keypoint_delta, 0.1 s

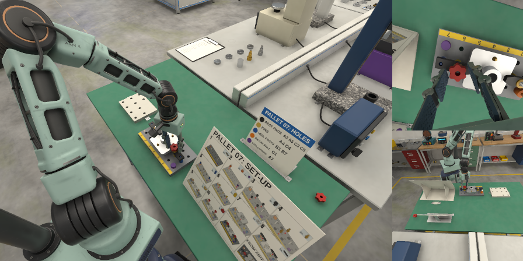R -105 696 495, 0 100 0, -92 0 38, 46. Base. Camera 1655, -1 77 64, 100 2 0

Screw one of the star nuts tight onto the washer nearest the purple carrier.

R500500500502500505499500496 B500500500
